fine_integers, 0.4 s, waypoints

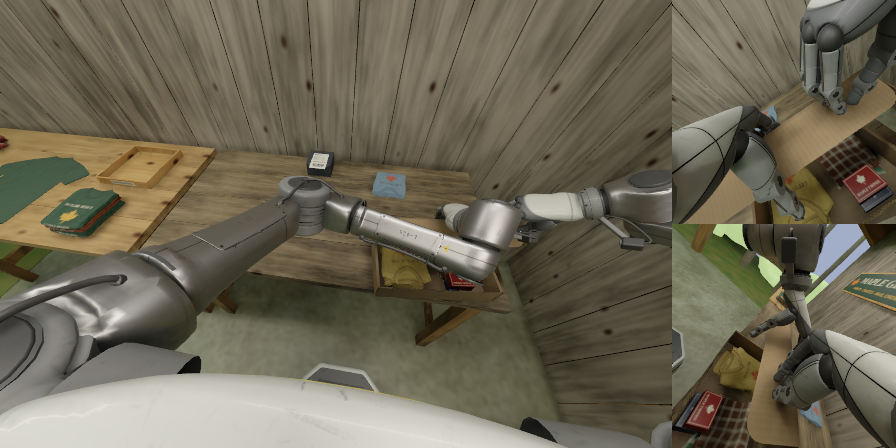R 532 -361 272, 18 20 -96, 8 97 21, 5, tips 16 38 135, 25 60 136, 7 59 135, -12 61 131. L 520 -245 234, 4 -9 -100, -100 -3 -3, 104, tips 9 8 133, 24 -113 134, 6 -112 135, -11 -112 131. Base. Head 9 52. Camera 128 11 735, 61 9 -78, 15 -99 0
53171,-36097,27231,1461,29542,3093,531,1642,3805,13488,2456,6022,13570,677,5891,13492,-1166,6124,13057,52025,-24538,23434,22173,-21640,1402,10370,905,801,13341,2430,-11262,13440,587,-11238,13507,-1127,-11160,13131,0,0,0,1501,9001

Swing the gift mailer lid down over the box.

53463,-36215,27113,1480,29678,3029,972,1647,3688,13546,2454,6018,13570,692,6277,13714,-1126,6106,13133,52412,-24773,23385,22085,-21662,1300,10067,917,862,13363,2651,-10924,13484,646,-10848,13595,-1128,-11084,13132,6,7,-4,1497,9001
